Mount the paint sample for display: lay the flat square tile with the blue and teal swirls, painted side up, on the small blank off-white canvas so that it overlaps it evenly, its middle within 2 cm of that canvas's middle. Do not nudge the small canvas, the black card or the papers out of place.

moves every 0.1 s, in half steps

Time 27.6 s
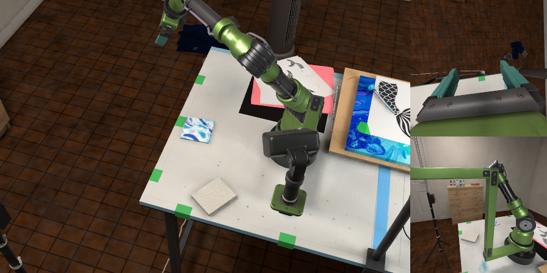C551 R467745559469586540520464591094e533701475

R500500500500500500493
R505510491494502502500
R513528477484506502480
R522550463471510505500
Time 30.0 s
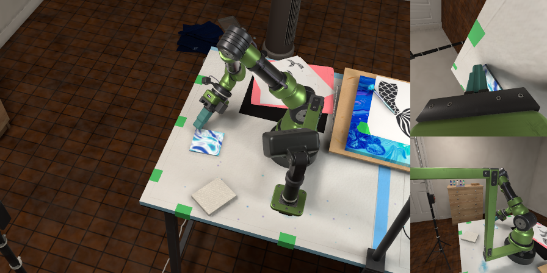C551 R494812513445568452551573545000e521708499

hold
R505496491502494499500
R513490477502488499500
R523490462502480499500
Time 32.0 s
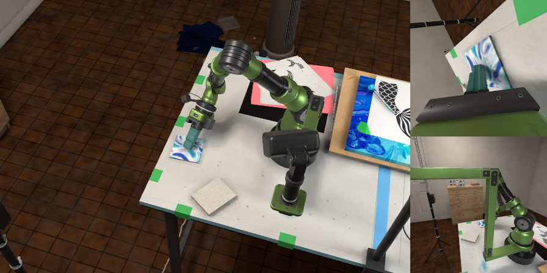C551 R485814491460570441540571558000e521708485

R426508461
R430508463
R437508468
R453508476
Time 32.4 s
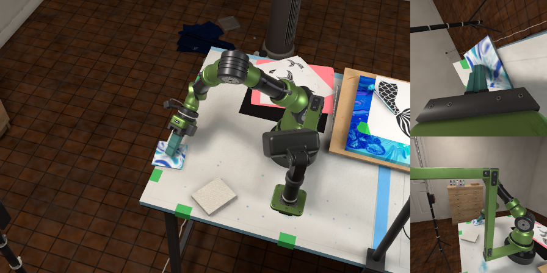C551 R471814484460570441540571558000e520711479

R467504480
R481490489501496502500
R488476494498488504510
R484474502493470508509e487506528
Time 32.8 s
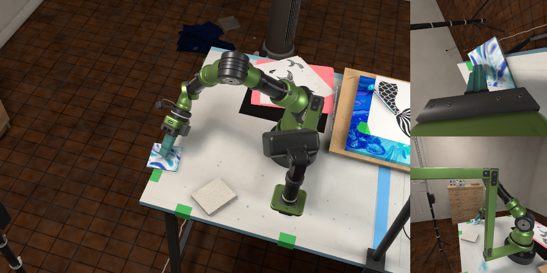C551 R467811482463569438534572560000e520711478

R479484506489452511513e465526550
R479490509487444513500e458538563
R479490509485444514519
R480490510485444514500
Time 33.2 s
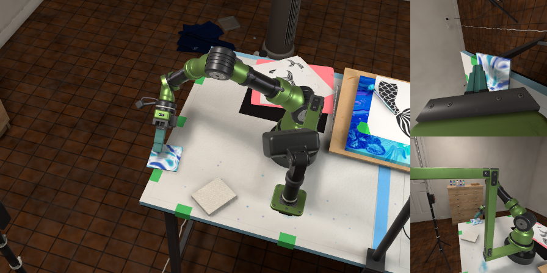C551 R463809484486559421502580560002e512718490

R480492510487444515525
R479492512487442515500
R480492513487442515508
R481492515488444514500
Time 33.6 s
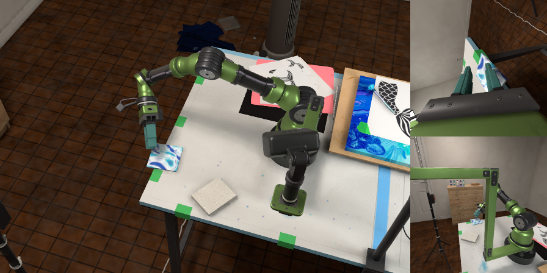C551 R458807487516551416469584545031e505730504

R481494515487444513508
R487504513487446513500
R494514512488448514505
R502524509491458512500
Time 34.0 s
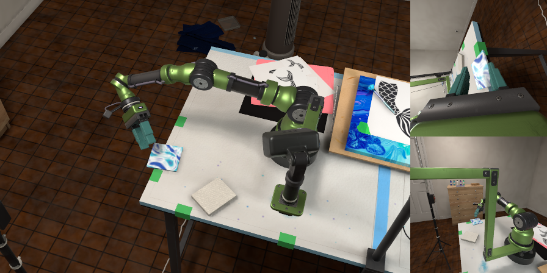C551 R456808489544547423448583520044e500750513

R507530505493470508500
R508522501495482504500
R503510500
hold
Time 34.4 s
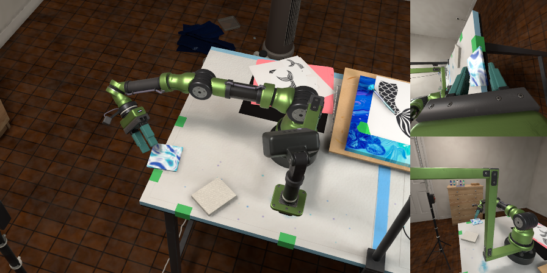C551 R457812490551546427444582512044e500761514

R500500500
hold
hold
R509510483500496500500
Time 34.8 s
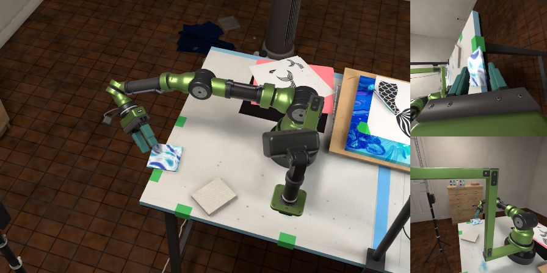C551 R457812490551546427444582512044e500761514

R518520468500492500500
R521520466
R520514474
R516500485
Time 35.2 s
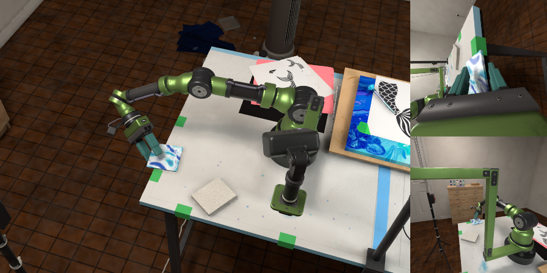C551 R462816483554545429444582510044e499755510

R509486495500498500500
R507470499
R506460498500500500496
R507454499
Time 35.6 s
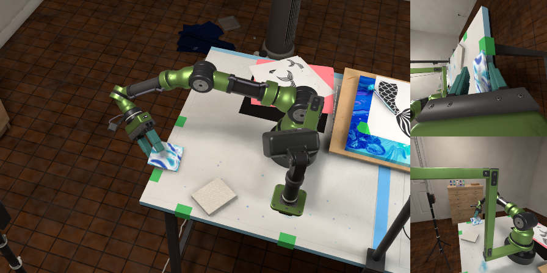C551 R463810482554546429444582510045e500748509

R509456498
R507472499
hold
hold
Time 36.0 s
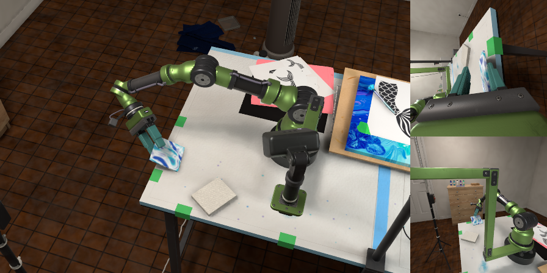C551 R465804482554546429444582510041e501742509

R500500500500500500460
hold
hold
hold
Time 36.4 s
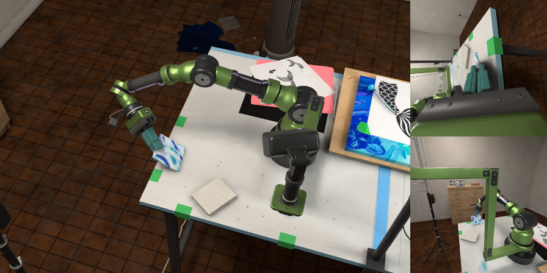C551 R465804482554546429444582510006e501742508

hold
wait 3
R500480500
R502458496
R516448485500508500500
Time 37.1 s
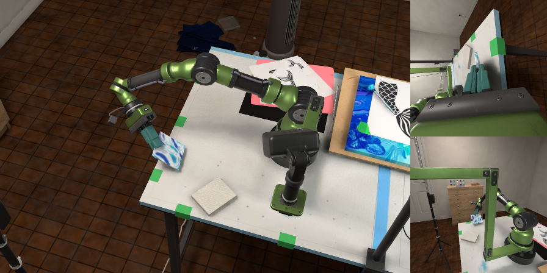C551 R465800482554546429443582510005e502739508

R535452470500518500500
R548468457500526500500
R557486450500532500500
R562494446499534498500
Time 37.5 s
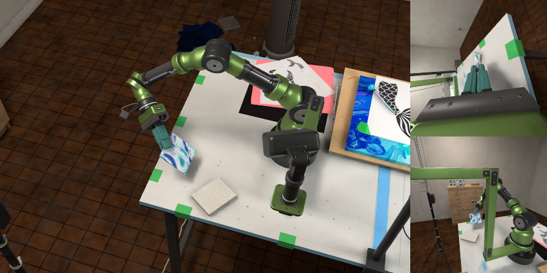C551 R475793474540546421446582520005e511719501

R565496447499534498500e550432451
R563496448502532499500e553440454
R563496448502532499500
R563494448499534498500
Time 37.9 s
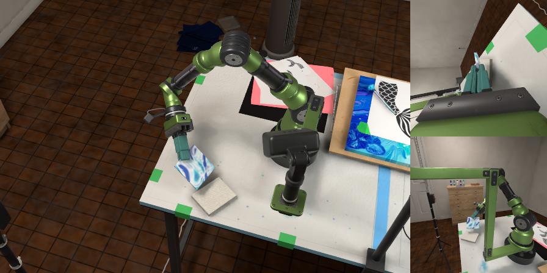C551 R487792464521546414452582532005e523706492

R563496448499534498500
R560502450500530500500
R552512457500526500500
R533526474499518498500
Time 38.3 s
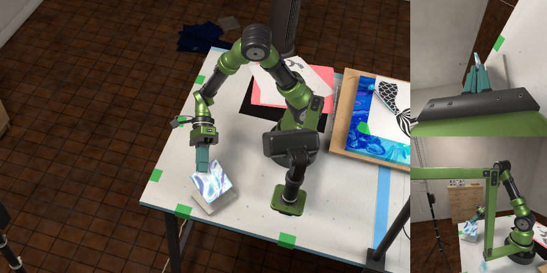C551 R501793452497546411462582544005e535697487

R512534493
R502524499
hold
hold
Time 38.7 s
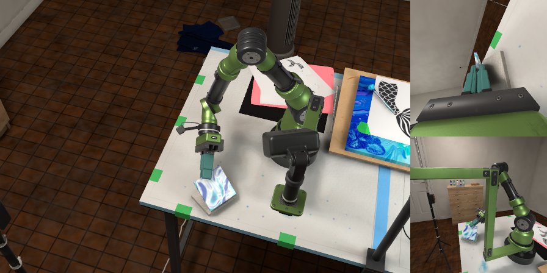C551 R503798451495546411464582544005e531700486

hold
hold
R498508501
R497516500500498500539
R499514498
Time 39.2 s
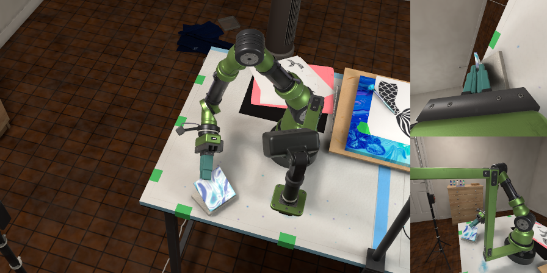C551 R503800451495546411463582544005e529701486

hold
hold
hold
hold
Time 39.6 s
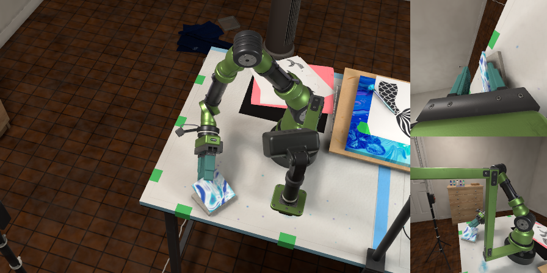C551 R503800450495546411463582544041e529702486

hold
R500508500
R502518499
R500522497
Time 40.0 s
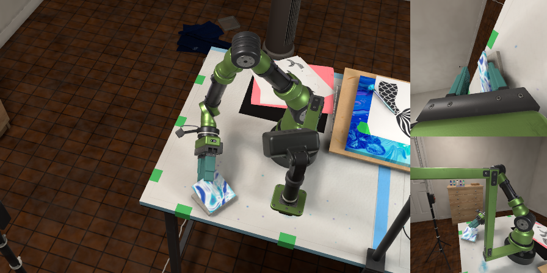C551 R503802450496546411463582544044e527703486

R500520500
R497512505
R493506511
R490512513
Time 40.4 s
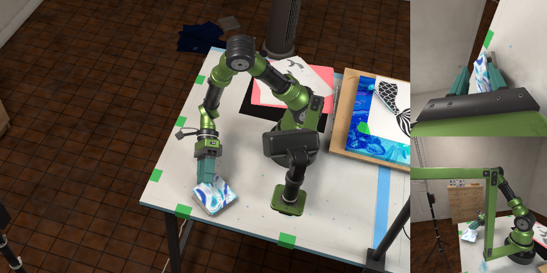C551 R502805451496546411463582544044e524705486

R488518514
R490514513
R490508510
hold
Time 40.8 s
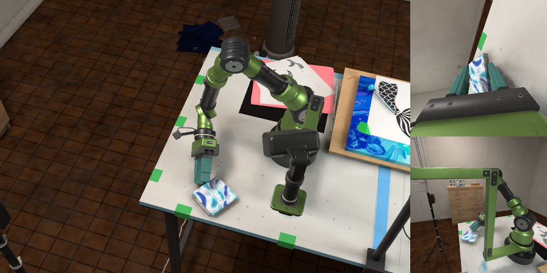C551 R500808454496546411463582544044e521708487

R500502503
hold
R500500500
R498498501502500499506
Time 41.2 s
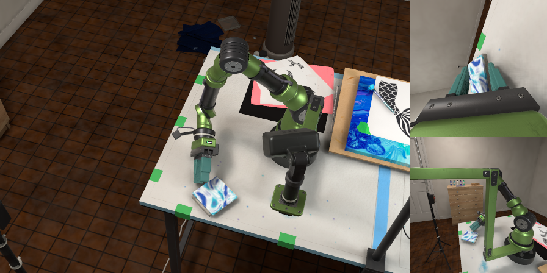C551 R499808454495546411463582544044e520708488

R494484515
R491466530500500500526
R497444538
R506428536500500500534
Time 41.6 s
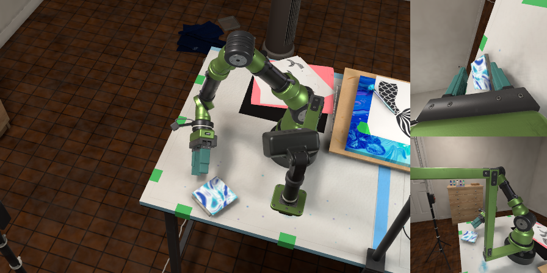C551 R498801460496546411464582545061e525704490

R508436529
R508454519
R506476511
hold
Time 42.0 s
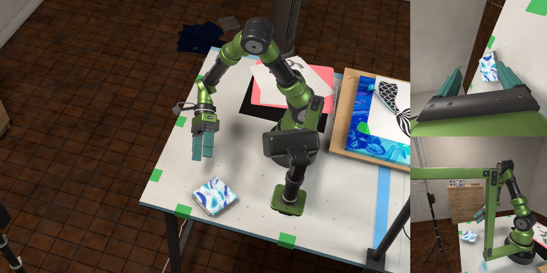C551 R500791464495546412464582545081e535697493

hold
hold
hold
hold
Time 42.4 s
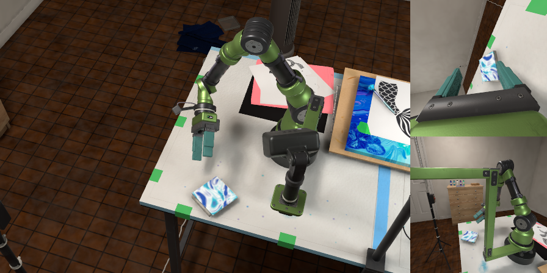C551 R500791464496546411464582545081e535697493

hold
hold
hold
hold
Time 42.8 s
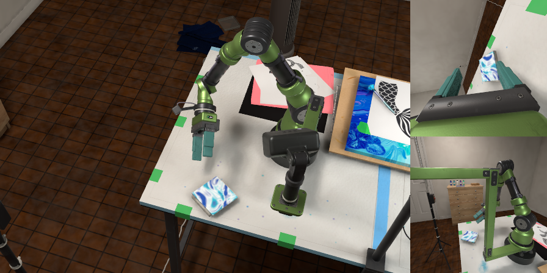C551 R500791464496546411464582545081e534697493

done
